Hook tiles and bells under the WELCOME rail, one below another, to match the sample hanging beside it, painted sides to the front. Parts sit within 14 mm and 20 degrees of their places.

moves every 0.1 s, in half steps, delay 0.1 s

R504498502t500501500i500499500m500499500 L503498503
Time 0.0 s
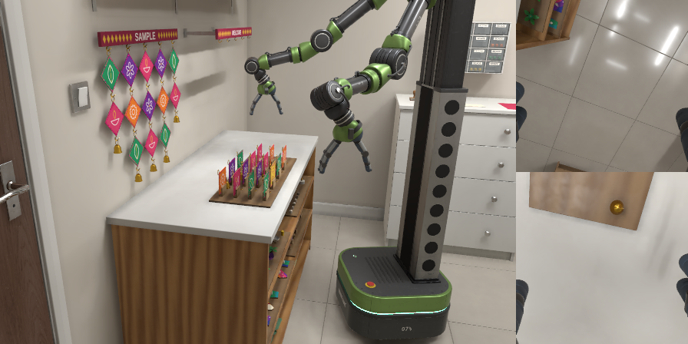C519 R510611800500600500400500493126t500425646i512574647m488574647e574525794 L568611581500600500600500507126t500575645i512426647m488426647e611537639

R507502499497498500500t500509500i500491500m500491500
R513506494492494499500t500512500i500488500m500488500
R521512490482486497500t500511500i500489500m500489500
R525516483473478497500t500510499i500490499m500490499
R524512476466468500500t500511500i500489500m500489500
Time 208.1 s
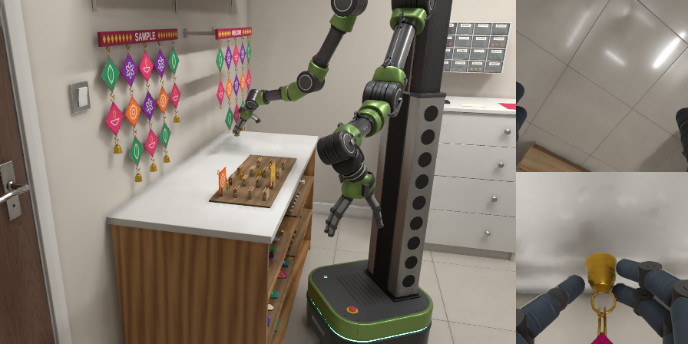C519 R472646840453588513482505402034t500472645i512524647m488521646e561569767 L566633522500600500596500529126t500575645i512426647m488426647e594558587

R562496489i500507500m500510500
R581496480t500499500
R587496454
R578494425
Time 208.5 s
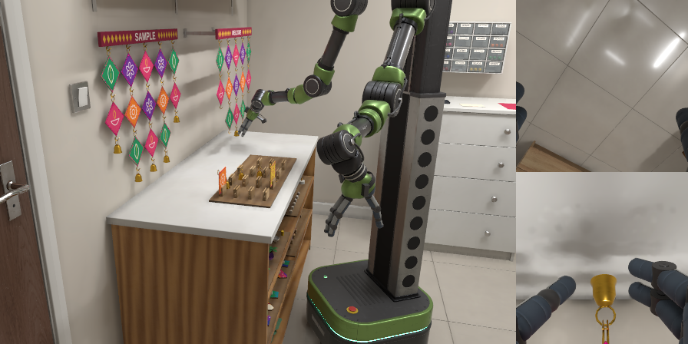C519 R484645836453588513482505402046t500468645i512531647m488531646e572574760 L566633522500600500596500529126t500575645i512426647m488426647e594558588

R556494393
R536494374498498501500
R522494364
R520494361
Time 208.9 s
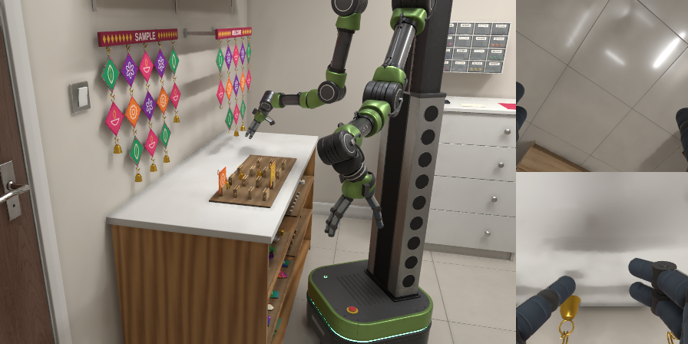C519 R491644817453587513483505402046t500468645i512531647m488531646e586578748 L566633521500600500596500529126t500575645i512426647m488426647e594558587

R519494360497498500500
R519494360
R517494361
R518494362496498501500
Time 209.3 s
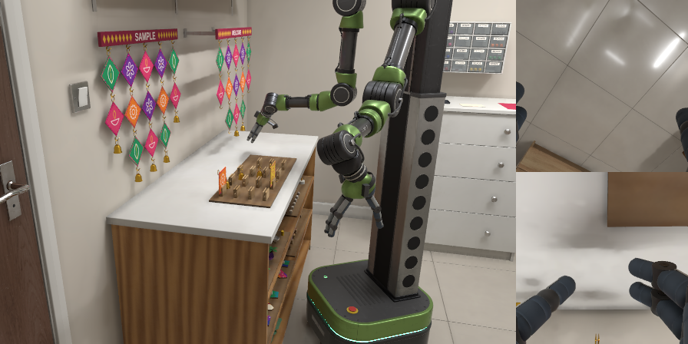C519 R494643793453588512483505402046t500468645i512531647m488531646e597578741 L566633521500600500596500529126t500575645i512426647m488426647e594558587

R517494361
R517494361
R517494361
R519494360497498500500
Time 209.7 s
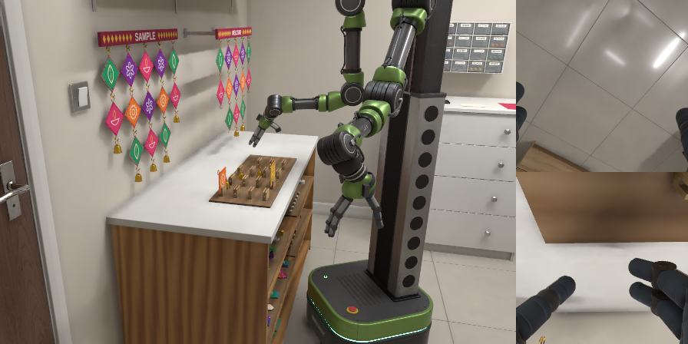C519 R496642770453587511484504401046t500468645i512531647m488531646e605578742 L566633521500600500596500529126t500575645i512426647m488426647e594558587

R519494360496498501500
R519496360
R517494361496498501500
R516494359
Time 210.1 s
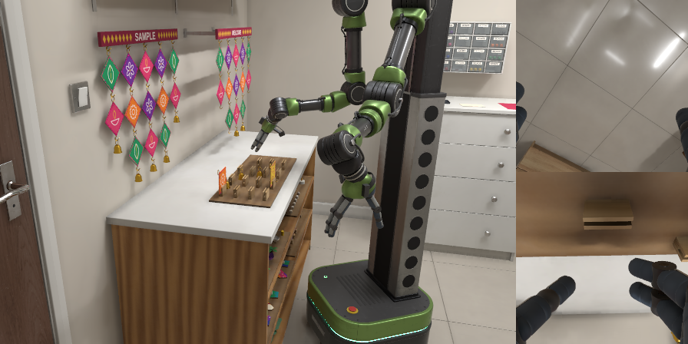C519 R499641746452587510484503401046t500468645i512531647m488531646e606578746 L566633521500600500596500529126t500575645i512426647m488426647e594558587

R516494359
R517496361496498498500
R516504372
R512514389496496498500
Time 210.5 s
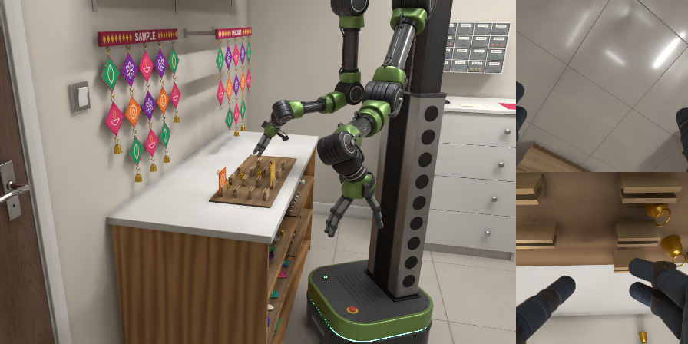C519 R502641723452587509485502401046t500468645i512531647m488531646e599578746 L566633521500600500596500529126t500575645i512426647m488426647e594558587

R508528424
R505534456
R503528485497500500500
R502516496
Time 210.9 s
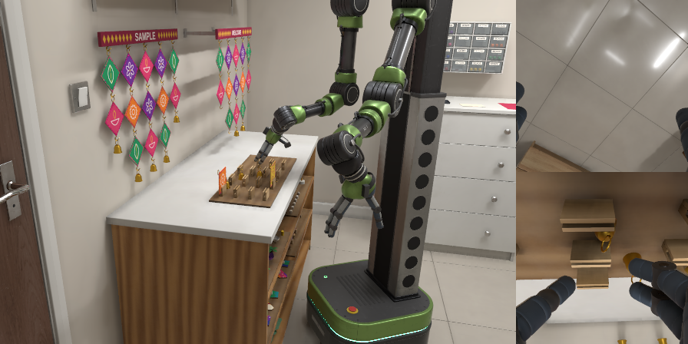C519 R503645713452587508486501401046t500468645i512531647m488531646e594578743 L566633521500600500596500529126t500575645i512426647m488426647e594558588

hold
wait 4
R500498503
R498498504
hold
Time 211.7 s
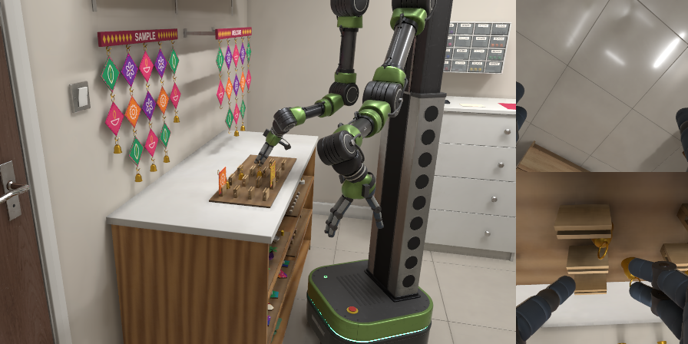C519 R503646713452587507486500401046t500468645i512531647m488531646e594578743 L566633521500600500596500529126t500575645i512426647m488426647e594558587

hold
hold
R503514503t500504500i500496500m500496500
R503530503i500495500m500495500
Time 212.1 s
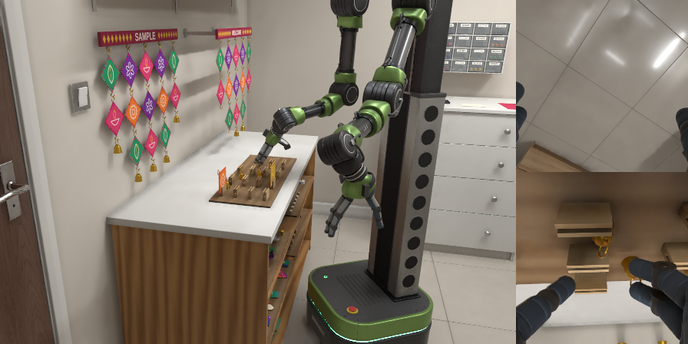C519 R503646713452587507486500401045t500469645i512531647m488531646e594578743 L566633521500600500596500529126t500575645i512426647m488426647e594558587

R504550502t500504500i500495500
R504560502t500504500i500495500m500495500
R504560502t500504500i500495500m500495500
R503552500t500504500i500495500m500495500
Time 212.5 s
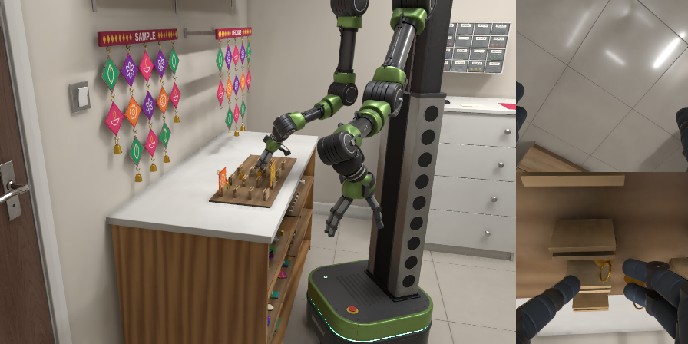C519 R503656713452587507486500401034t500474645i512524647m488525646e592578741 L566633521500600500596500529126t500575645i512426647m488426647e594558587

R501534502t500504500i500495500m500495500
Rt500504500i500495500m500495500
Rt500504500i500495500m500495500
Rt500504500i500495500m500495500
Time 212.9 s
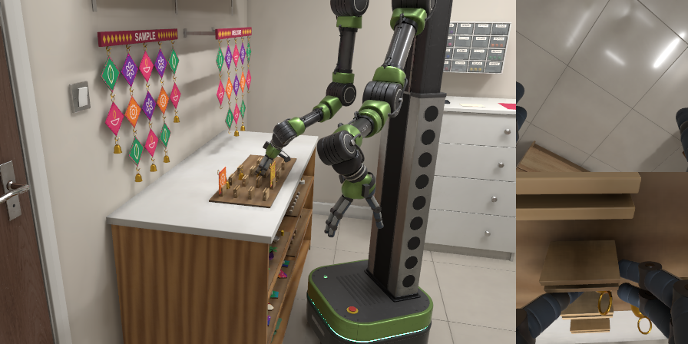C519 R503660713452587507486500401023t500479645i512519647m488519646e591578740 L566633521500600500596500529126t500575645i512426647m488426647e594558588

Rt500504500i500495500m500495500
Rt500499500i500499500m500495500
Rt500499500m500495500
Ri500500499m500495500
